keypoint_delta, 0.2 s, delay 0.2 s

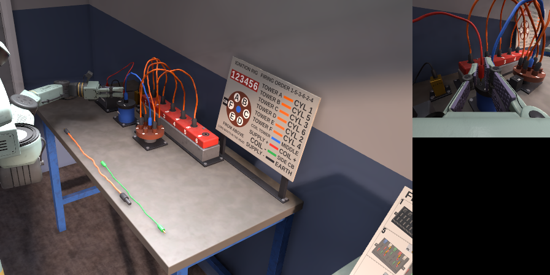R -328 773 1717, 100 0 6, 6 0 -100, 12. Base. Camera 909, 3 50 87, 100 -7 0

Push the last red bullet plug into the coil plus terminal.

R499503501501500488500500512 B500500500
